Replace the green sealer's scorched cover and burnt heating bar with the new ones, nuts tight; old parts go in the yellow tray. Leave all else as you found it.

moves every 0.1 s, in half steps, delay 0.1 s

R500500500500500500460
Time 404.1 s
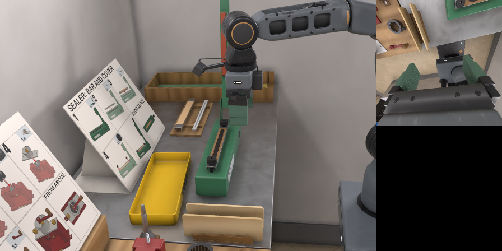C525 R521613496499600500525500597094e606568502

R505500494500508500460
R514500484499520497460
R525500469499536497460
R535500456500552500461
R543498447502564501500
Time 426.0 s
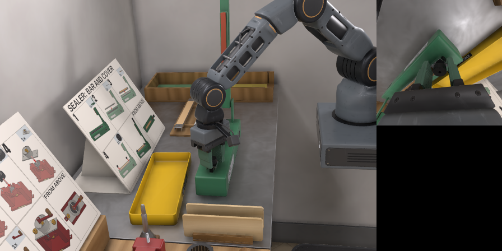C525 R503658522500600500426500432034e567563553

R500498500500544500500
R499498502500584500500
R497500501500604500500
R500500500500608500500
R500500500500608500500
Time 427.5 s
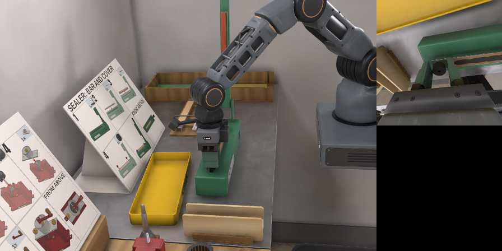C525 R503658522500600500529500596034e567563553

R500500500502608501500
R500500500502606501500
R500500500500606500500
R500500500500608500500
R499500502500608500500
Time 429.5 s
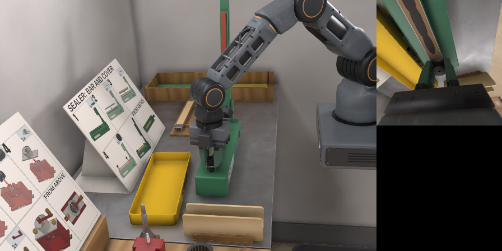C525 R503658522499600500596501473024e567563553

R500500500499394497500
R500500500499392497500
R500500500499392497500
R500500500498392499500
R500500500498392499500
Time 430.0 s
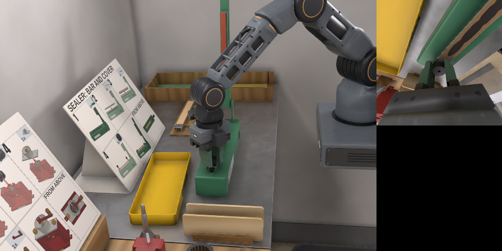C525 R503658522499600500575500566024e567563553

R500500500500394500500
R500500500500394500500
R500500500498392499500
R498500499498392499500
R498500499498394499500
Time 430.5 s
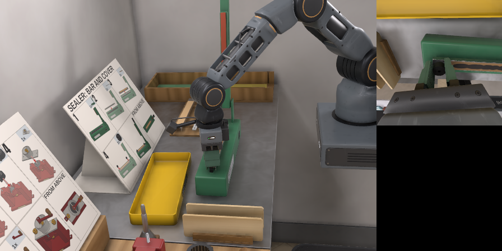C525 R503658522500600500486500599024e567563553

R498500499498392499500
R498500499498392499500
R498500499498392499500
R498500499498394499500
R500500500498394499500
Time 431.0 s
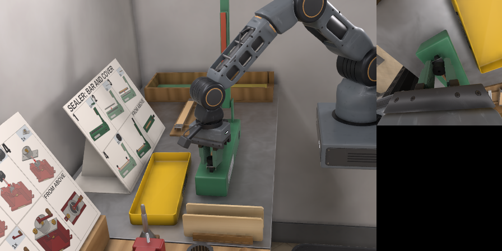C525 R503658522499600500409499542024e567563553

R500500500498392499500
R500500500498392499500
R500500500499394497500
R500500500501400498500
R500500500500436500500
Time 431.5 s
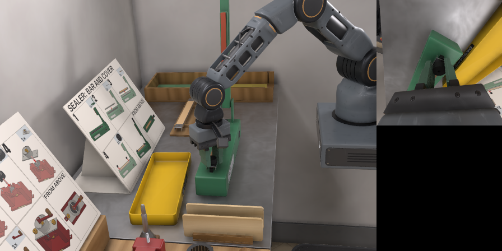C525 R503658522500600500420500441024e567563553

R500500500500476500500
hold
hold
R500500500500500500510
hold
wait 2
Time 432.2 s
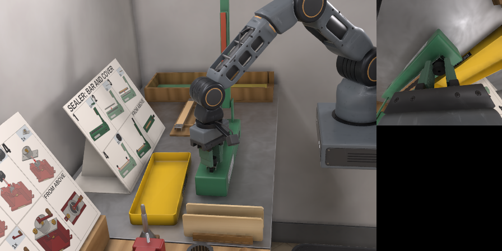C525 R503658522500600500426500432027e567563553

hold
hold
R500500500500508500500
R500500500500544500500
R500500500500584500500
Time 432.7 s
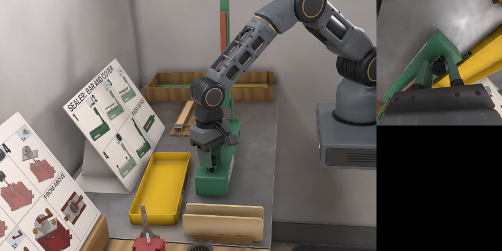C525 R503658522500600500422500437034e567563553

R500500500500604500500
R500500500500608500500
R500500500501608498500
R500500500501608498500
R500500500502606501500
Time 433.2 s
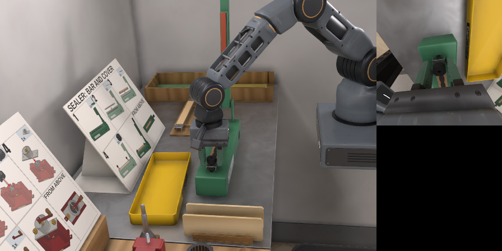C525 R503658522500600500407500536034e567563553

R500500500502608501500
R500498500500608500500
R500500500500608500500
R500500500500606500500
R500500500500606500500
